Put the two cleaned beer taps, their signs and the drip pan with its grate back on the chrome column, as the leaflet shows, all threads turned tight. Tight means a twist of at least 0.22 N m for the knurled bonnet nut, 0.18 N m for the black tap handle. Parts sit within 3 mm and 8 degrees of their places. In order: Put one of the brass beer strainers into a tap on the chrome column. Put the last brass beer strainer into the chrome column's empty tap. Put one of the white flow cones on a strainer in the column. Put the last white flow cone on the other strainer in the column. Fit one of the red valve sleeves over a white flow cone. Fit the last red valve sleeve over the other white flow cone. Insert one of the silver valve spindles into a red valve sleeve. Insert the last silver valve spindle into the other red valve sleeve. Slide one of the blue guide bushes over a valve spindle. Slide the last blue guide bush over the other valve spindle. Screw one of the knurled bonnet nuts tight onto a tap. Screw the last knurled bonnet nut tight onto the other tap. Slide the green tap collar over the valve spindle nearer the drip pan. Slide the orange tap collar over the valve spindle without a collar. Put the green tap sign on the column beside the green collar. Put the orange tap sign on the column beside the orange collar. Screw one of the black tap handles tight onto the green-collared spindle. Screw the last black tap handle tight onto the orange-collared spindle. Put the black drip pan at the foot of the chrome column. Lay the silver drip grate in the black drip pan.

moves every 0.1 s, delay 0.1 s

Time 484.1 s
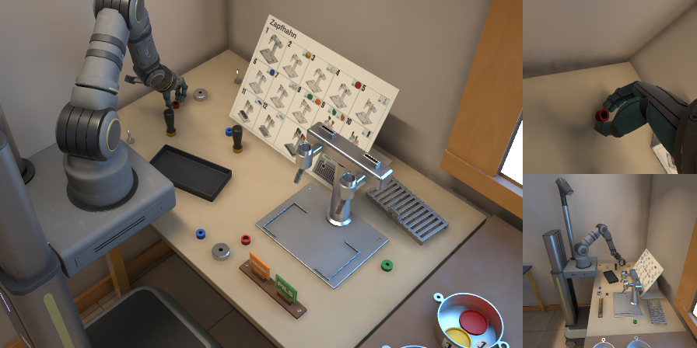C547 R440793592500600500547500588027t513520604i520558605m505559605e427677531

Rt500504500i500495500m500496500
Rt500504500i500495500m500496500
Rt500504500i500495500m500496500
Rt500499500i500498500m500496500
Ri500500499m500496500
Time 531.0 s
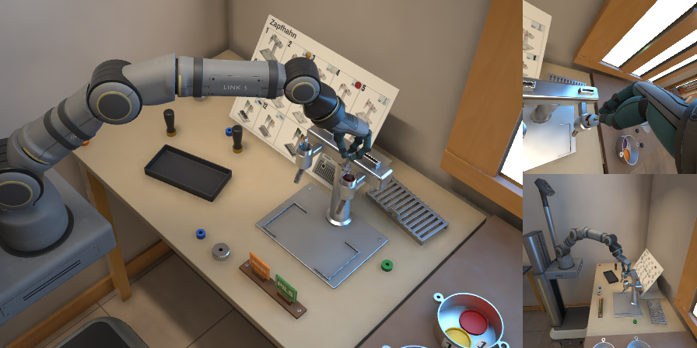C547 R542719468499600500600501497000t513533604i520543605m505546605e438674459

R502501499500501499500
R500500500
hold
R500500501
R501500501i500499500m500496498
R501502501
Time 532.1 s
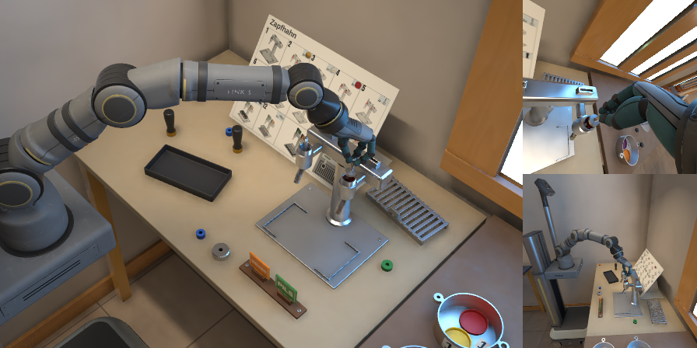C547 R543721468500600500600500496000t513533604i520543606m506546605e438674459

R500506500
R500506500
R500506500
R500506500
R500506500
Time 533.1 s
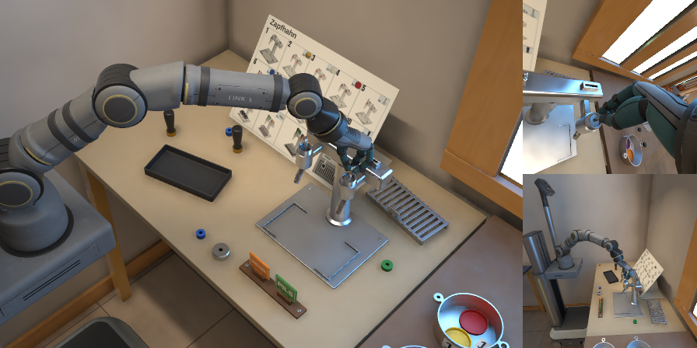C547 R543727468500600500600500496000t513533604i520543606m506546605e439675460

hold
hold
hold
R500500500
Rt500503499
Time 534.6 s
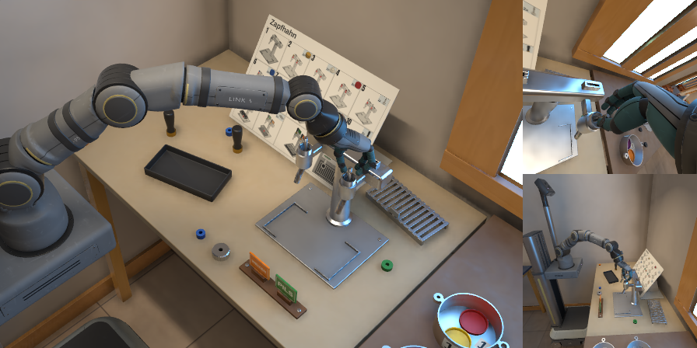C547 R543728468500600500600500496017t513525605i520553605m506554605e439675460

R500487500t500494500i500507500m500506500
R497475500t500492500i500509500m500509500
R487470502499499500500
R476473504499497501500
R466488507498496501500
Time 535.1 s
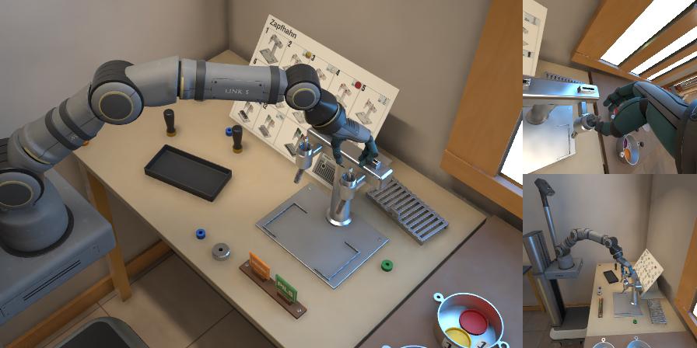C547 R540719468500600499600500498033t512517605i520562605m506563605e435670460

R461504507498495502500
R458519508497495501500
R456527508497494501500
R453534508497493501500
R450539508497492502500
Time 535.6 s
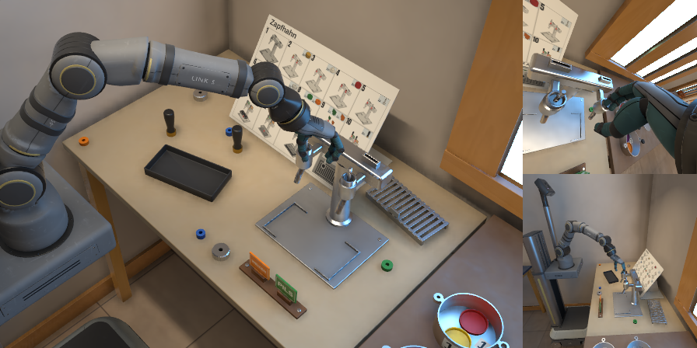C547 R522726472500600495600501506034t512517604i520563605m506563605e421658460

R449543507497490501500
R449545507497489501500
R450548507498487500500
R452550506498486500500
R454552506499484499500
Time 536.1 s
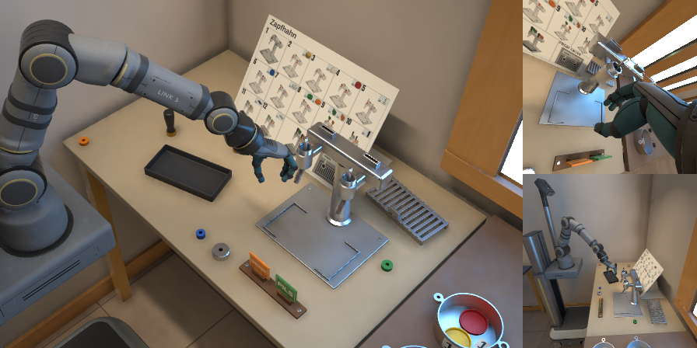C547 R500746475501600491597501523034t512517604i520563605m506563605e412653459

R456553505500483499500
R456553505501482500500
R455552505502481501500
R453548504503479502500
R452545504505478502500
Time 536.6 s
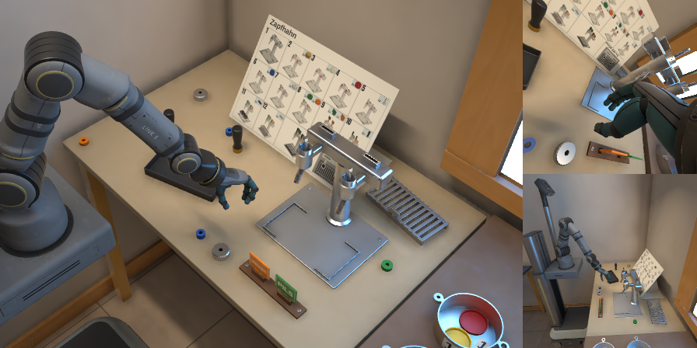C547 R481768477503600493588501548034t512517604i520563605m506563605e418655450

R452543502506478503500
R455542502506480504500
R469539501504486504500
R484534501
R495523500
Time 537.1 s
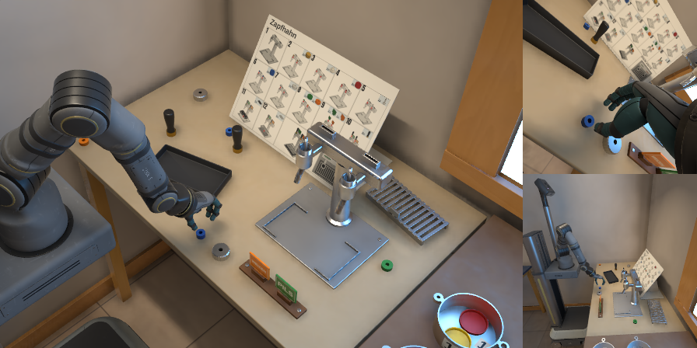C547 R464786478500600500572500569034t512517604i520563605m506563605e430665440

hold
R500503500500500500500
hold
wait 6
R499507500
R499514500t500504500i500497500m499497500
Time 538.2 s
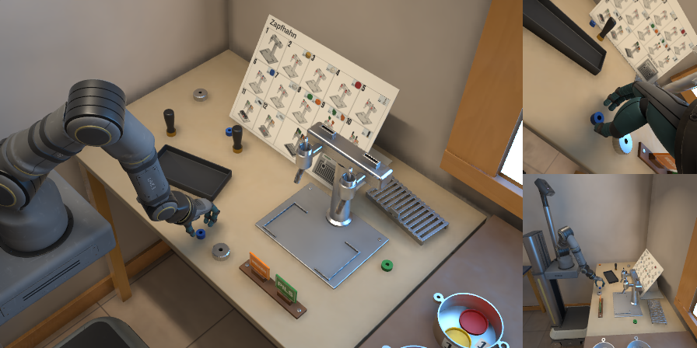C547 R464789478500600500572500569034t512517604i520563605m506563605e433667440

R499514500t500506500i500494500m499495500
Rm500495500
Rt500505500i500494500m500495500
Rt500504500i500494500m500495500
Rt500504500i500494500m500495500
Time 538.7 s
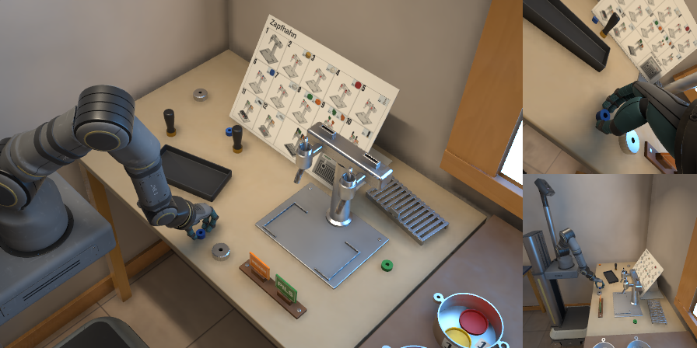C547 R464792478500600500572500569021t513523605i520556606m505557605e435670440

Rt500504500i500494500m500495500
Rt500499500i499499500m500495500
Rt500503499i499498499m500499499
Rt501507498i499496499m500498499
Rt501507498i500497499m500500499
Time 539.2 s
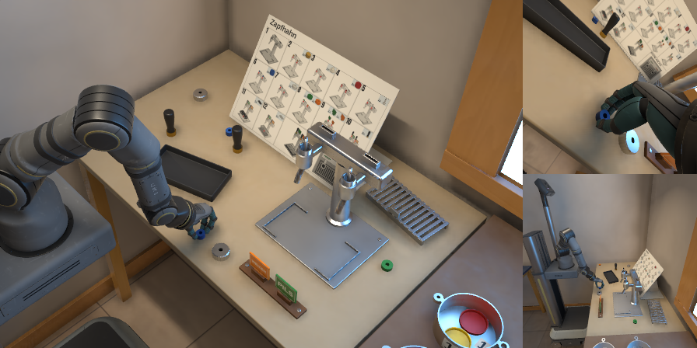C547 R464792478500600500572500569017t512523605i520552606m505553605e435670440

hold
Rt500505499m500499499
Rt500504499m500498499
hold
hold
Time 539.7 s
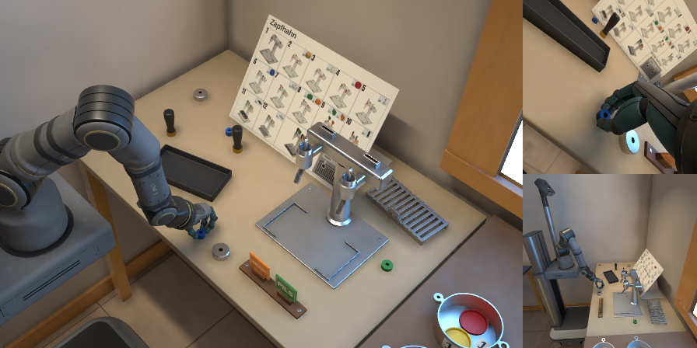C547 R464792478500600500572500569016t513525604i521552606m505554605e435670440

R503487501500501500500
R507473503499502500500
R516458507498506499500
R524452511497510499500
R531449514497513499500t501505499
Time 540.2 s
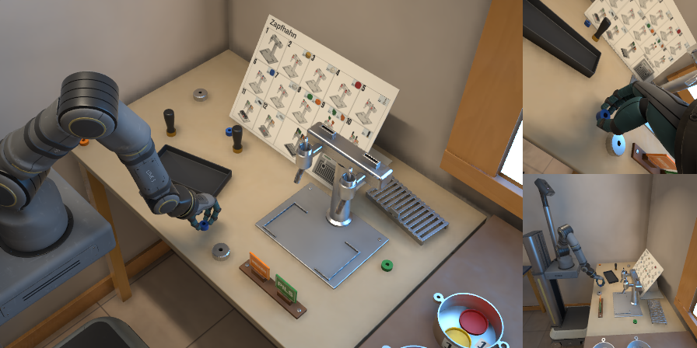C547 R468781480501600498576501565016t512525604i521552606m505554605e427661443

R535448516497514499500
R535448517497513500500
R535447517497511500500
R534446516498508501500
R534446513498507500500i499496499
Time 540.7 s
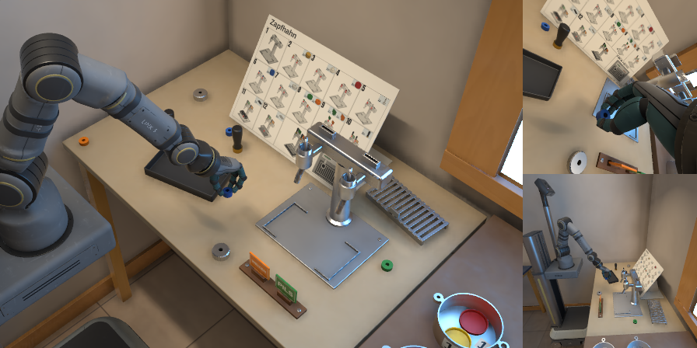C547 R483758486500600494587503550016t513525604i521552606m505554605e414653452

R534446510499505501500
R535447508500504500500
R538448505
R540450502502502500500
R543452501503501500500
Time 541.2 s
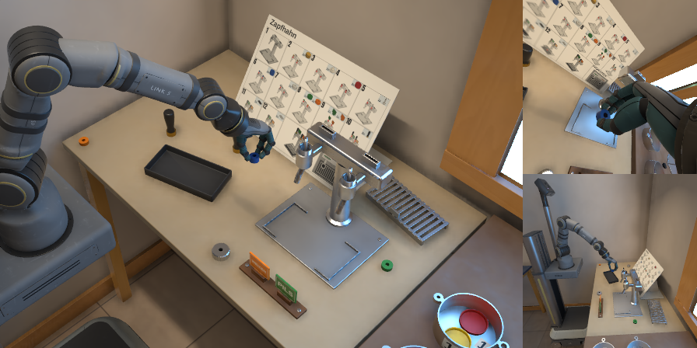C547 R498736489499600494589504545016t513525604i520552606m505553605e412652452

R545455500503501500500
R548460499504501499500
R547467499504501499500
R540481499
R529495500502501499500
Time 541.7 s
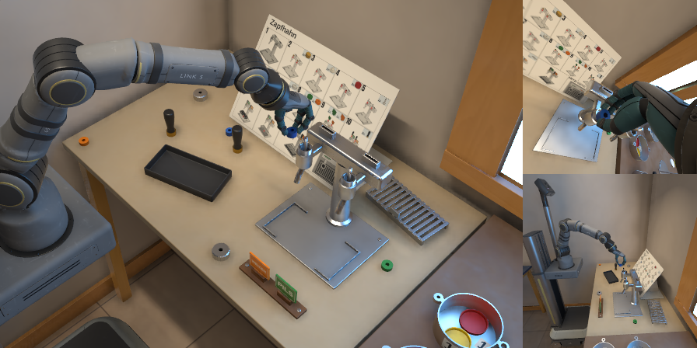C547 R517720489499600499590501544016t513525604i520552606m505553605e423658451

R517503500
hold
hold
R500500500500500499500
hold
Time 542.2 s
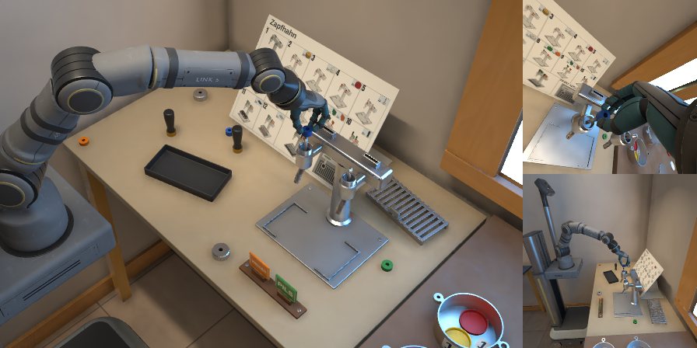C547 R522720489500600500590500543016t513525604i520552606m505553605e426660452

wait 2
R500500500
R500501501
R500503501
R500504501
R500504500t500505499
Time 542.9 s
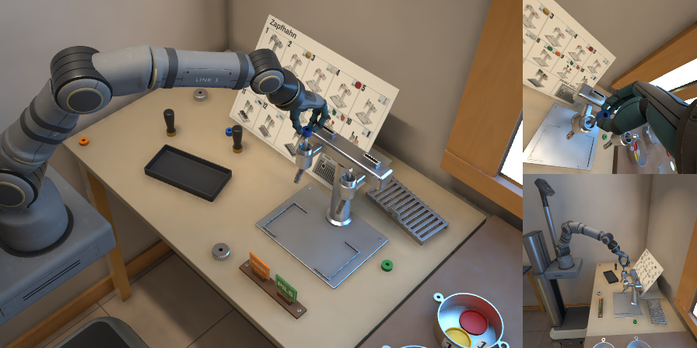C547 R522721489500600500590500543016t513525604i520552606m505553605e426660452

R500504500
R500505500
R500505500
R500505500
R500504500
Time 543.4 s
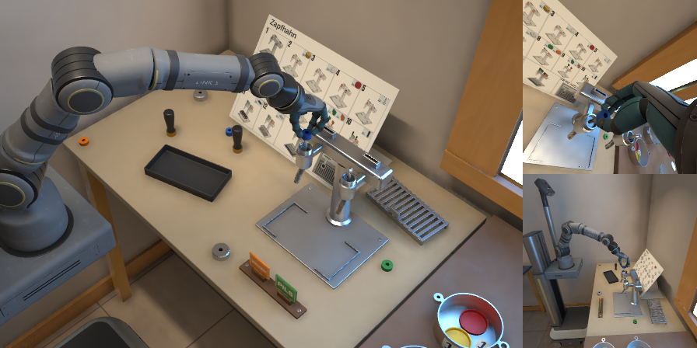C547 R522723489500600500590500543016t512524604i520552606m505553605e426660452

hold
hold
hold
R500505500
R500510500
R500515500
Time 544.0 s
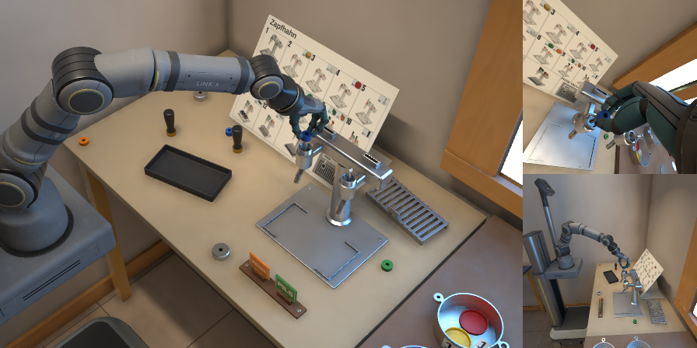C547 R521725489500600500590500543016t512524604i520552606m505553605e427661452

R500515500
R501513501
R501509501
R500505502
R499502502
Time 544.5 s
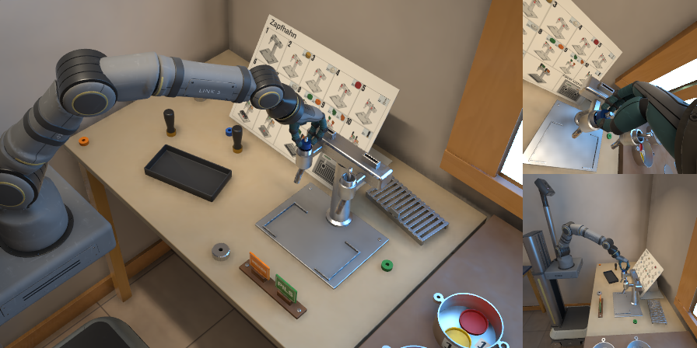C547 R522730490500600500590500543016t512524604i520552606m505553605e428662452

R498501501
R498501499
R498501498
R500501497
R503500498
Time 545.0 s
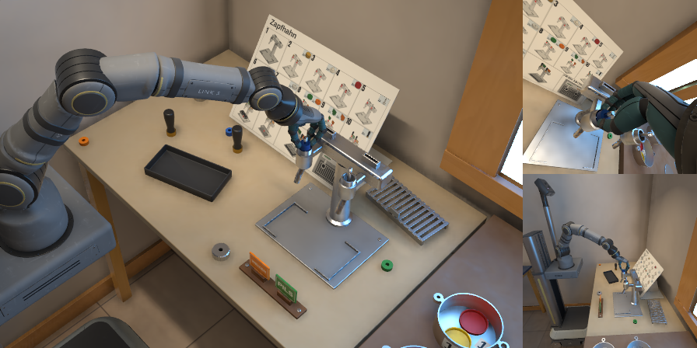C547 R521731489500600500590500543015t512525604i520551605m505554605e427661452

R504500499
R504499501
R502500503
R501500502
R499500501
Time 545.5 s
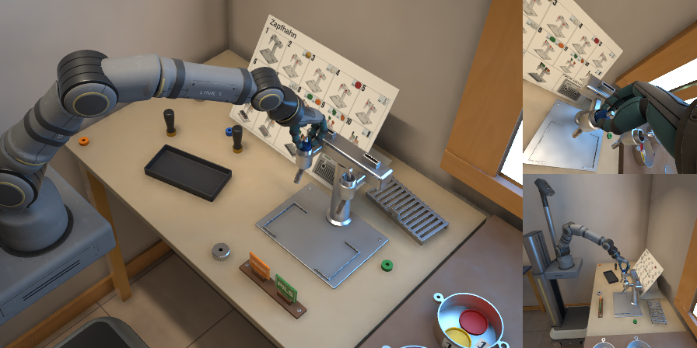C547 R522731489500600500590500543016t513524605i520551605m505553605e428662452

hold
hold
R500500500
hold
hold
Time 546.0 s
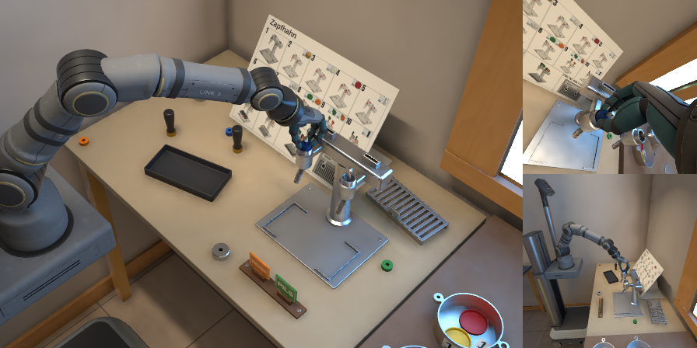C547 R522731489500600500590500543016t512524604i520551605m505553605e428662452

Rt500503499i500499500m500499500
Rt500499500i500499500m500499500
Ri500501500m500501500
Rt500498500i500502500m500502500
Rt500498500i500503500m500503500
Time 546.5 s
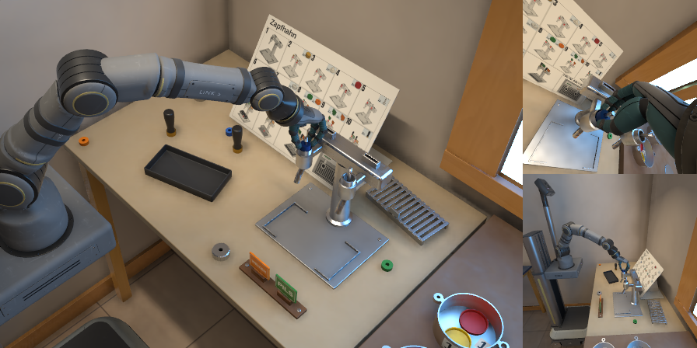C547 R522731489500600500590500543018t512523605i520552606m505554605e428662452

Rt500497500i500503500m500504500
Rt500497500i500506500m500504500
hold
Rt501499500
hold
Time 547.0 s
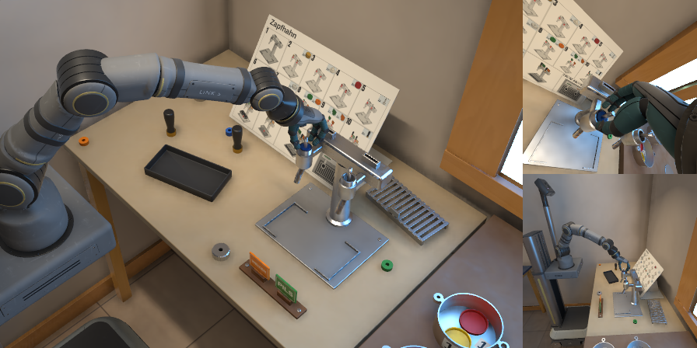C547 R522731489500600500590500543026t512519604i520558606m505559605e428662452

R500493500
R500481500
R500476500
R500482500
R500492500
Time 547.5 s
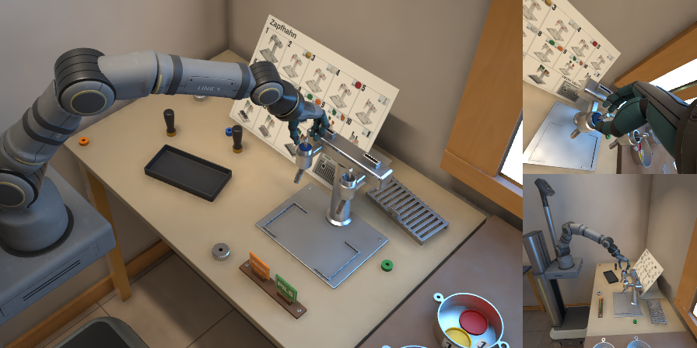C547 R522725489500600500590500543027t513519604i521559606m505559605e426661452

hold
hold
hold
R494498512500501500500t500497500i499504500m500504500
R487498524500503500500
R478505540500504500500t500497500m500503500
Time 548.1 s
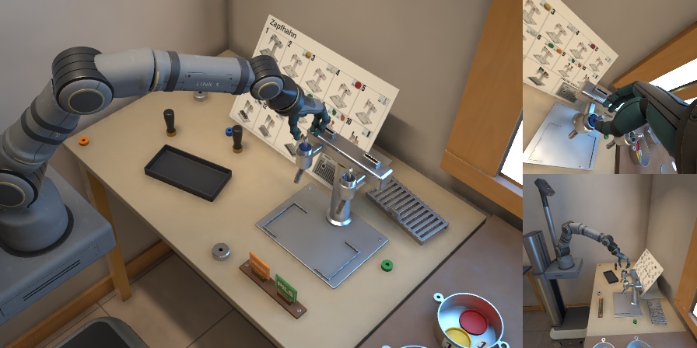C547 R521724491500600500590500543030t513518604i520561606m505561605e425660453

R473516547499506501500
R470525552499506501500
R470529553499506501500
R471530553500506501500
R471531552500506501500
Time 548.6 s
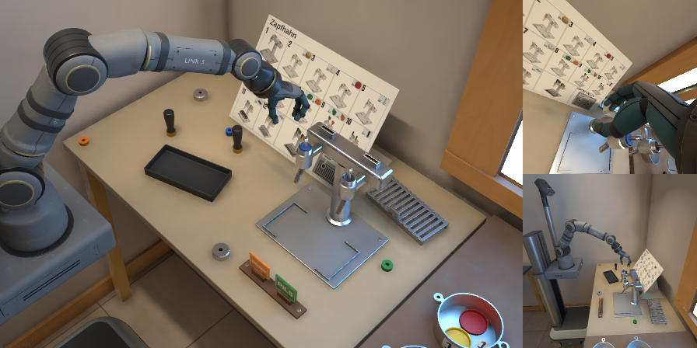C547 R509732512499600499594501535034t513516604i520563606m505563605e421659466

R472532551500506502500
R472533551500507502500
R474535551501507501500
R474537550501508501500
R474538549502509500500
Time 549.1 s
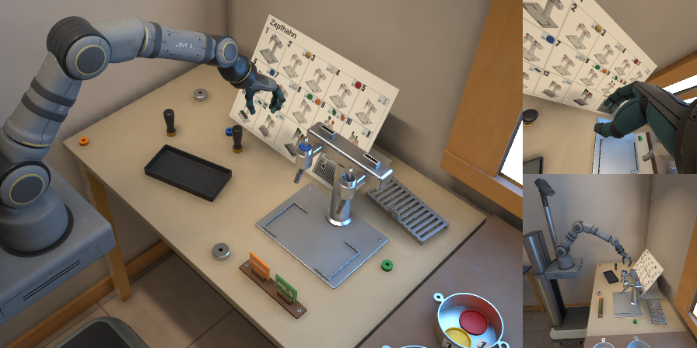C547 R497747534497600500597503526034t513516604i520563606m505563605e419666482

R474538548501510500500e492529539
R472538548501512499500
R471538546500513498500
R470541543500514498500
R472545537499513497500
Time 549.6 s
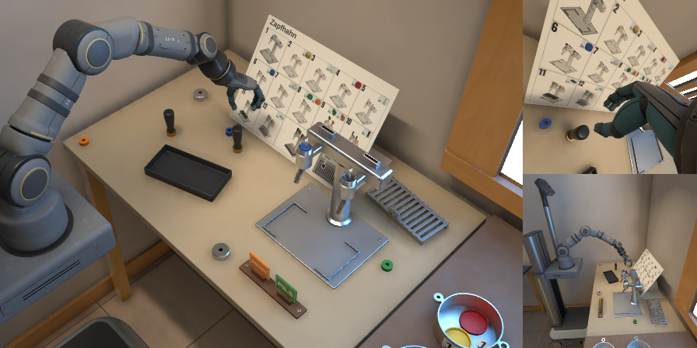C547 R486763555497600501600502509034t513516604i520563606m505563605e414681500

R478551527499511498500
R486554517500507498500
R493549508500504499500
R498539503
R500523501
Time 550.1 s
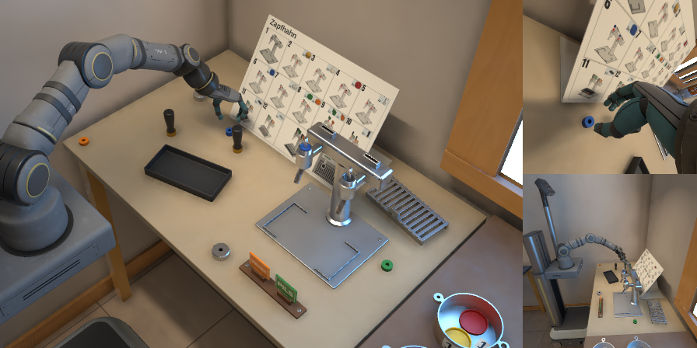C547 R478784565500600500600500496034t513516604i520563606m505563605e412700508

hold
hold
hold
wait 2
R500507499
R500513499t500504500i500496500m500497500
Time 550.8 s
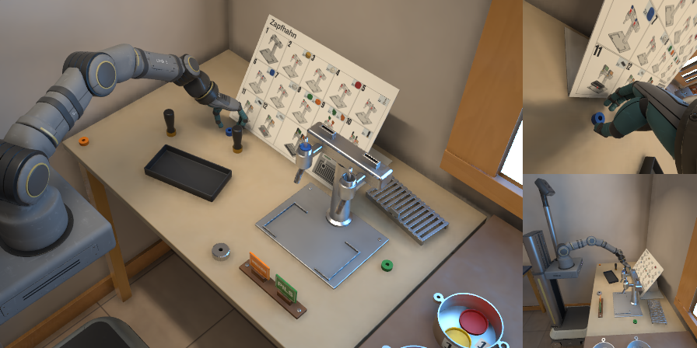C547 R478789565500600500600500496034t513516604i520563606m505563605e412702509

R500513499t500506500i500494500m500495500
Ri500494500m500495500
Rt500505500i500494500m500495500
R500500499t500504500i500494500m500495500
Rt500504500i500494500m500495500
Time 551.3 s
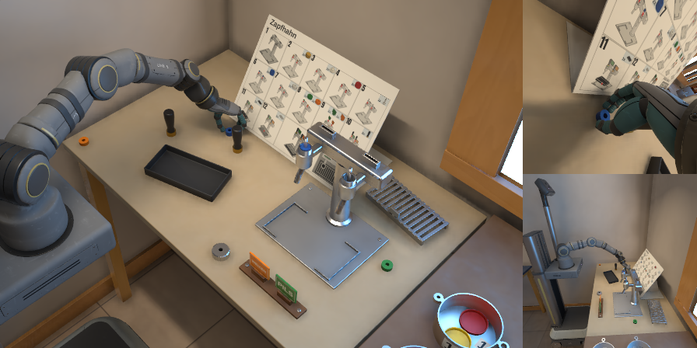C547 R478792565500600500600500496021t513523605i520556606m505557605e412705509

Rt500504500i500493500m500495500
Rt500499500i500493500m500499500
Rt500502499i500498499m500499499
Rt500507498i500498498m500498499
hold
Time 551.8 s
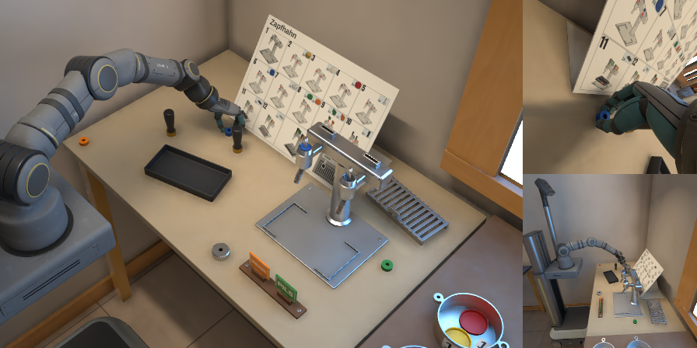C547 R478792565500600500600500496016t513523605i520550606m505553605e412705509

Rt501506499
Rm500497499
hold
hold
R501485499
